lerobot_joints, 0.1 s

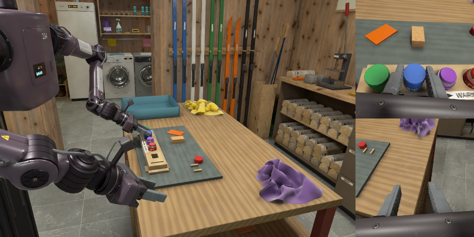R joints 7 94 -46 120 1 -3 -106, 484 -292 1034, 71 42 -57, 50 -86 0, 45. L joints 51 67 -123 119 57 -47 -116, 432 277 937, 83 9 -55, 11 -99 0, 35. Torso joints 857. Base. Camera 505 -786 1414, 6 93 -36, 100 -6 1
{"right_j1.pos": 6.6, "right_j2.pos": 94.1, "right_j3.pos": -45.7, "right_j4.pos": 120.3, "right_j5.pos": 1.4, "right_j6.pos": -2.8, "right_j7.pos": -105.9, "right_grip.pos": 41, "left_j1.pos": 51.1, "left_j2.pos": 67.3, "left_j3.pos": -123.4, "left_j4.pos": 118.7, "left_j5.pos": 56.8, "left_j6.pos": -47.3, "left_j7.pos": -115.8, "left_grip.pos": 32, "t1.pos": 857.2, "forward.pos": 0.0, "left.pos": 0.0, "turn_left.pos": 0.0}

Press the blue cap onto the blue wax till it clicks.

{"right_j1.pos": 6.8, "right_j2.pos": 93.6, "right_j3.pos": -45.4, "right_j4.pos": 120.0, "right_j5.pos": 0.7, "right_j6.pos": -2.9, "right_j7.pos": -105.9, "right_grip.pos": 41, "left_j1.pos": 50.4, "left_j2.pos": 66.1, "left_j3.pos": -123.2, "left_j4.pos": 116.5, "left_j5.pos": 55.8, "left_j6.pos": -47.1, "left_j7.pos": -114.1, "left_grip.pos": 23, "t1.pos": 857.0, "forward.pos": 0.0, "left.pos": 0.0, "turn_left.pos": 0.0}
